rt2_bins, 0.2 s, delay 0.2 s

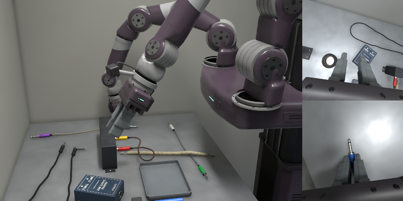R 411 -311 16, -27 1 -96, 3 100 0, 13. L 444 250 274, 53 8 -85, 17 -99 1, 28. Base. Camera 419 1028 653, -8 -93 -37, -100 8 0

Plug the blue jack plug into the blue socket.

0 127 129 144 128 128 128 255 128 128 128 128 128 128 180 128 128 128
